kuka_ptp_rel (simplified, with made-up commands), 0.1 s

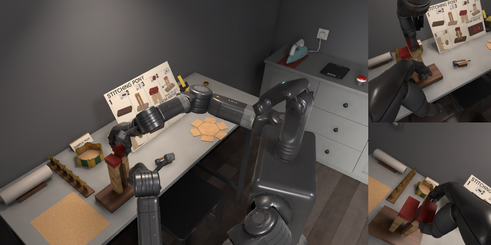R joints 96 11 -76 86 48 -101 90, 558 5 227, 18 6 -98, 92 -36 14, 47, tips 15 15 124, 23 77 126, 6 77 125, -10 43 56, -22 42 51. L joints 56 40 -34 121 74 -81 43, 410 74 181, -14 -43 -89, -88 47 -8, 66, tips 15 -6 124, 24 -88 126, 6 -87 125, -10 -40 66, -21 -40 59. Torso joints 360. Base. Camera 83 727 1000, 24 -75 -61, -95 -31 0

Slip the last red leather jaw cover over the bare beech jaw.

R: PTP_REL {A1 -0.48, A2 0.55, A3 0.11, A4 0.86, A5 -0.27, A6 0.64, A7 0.29}
R: GRIP(32.1)
L: GRIP(66.1)
